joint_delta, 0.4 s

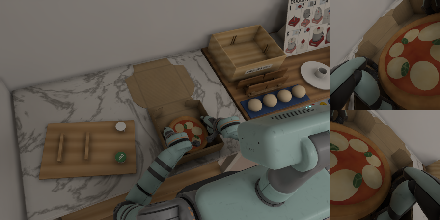R joints 17 28 -39 121 35 -102 83, 399 -124 5, 0 4 -100, 100 0 0, 34, tips 13 7 93, 12 72 95, 5 36 62. L joints 22 16 -46 114 30 -109 91, 397 44 5, 0 -4 -100, -100 -1 0, 30, tips 13 -10 92, 13 -69 93, 5 -36 61. Torso joints 296. Base. Camera -48 325 1009, 50 -26 -83, -35 -93 9

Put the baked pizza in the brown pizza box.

R501501506509506486500526t500481509i502515509m500500500 L500498509508509483497531t501523510i500480510m500500500 B500500500
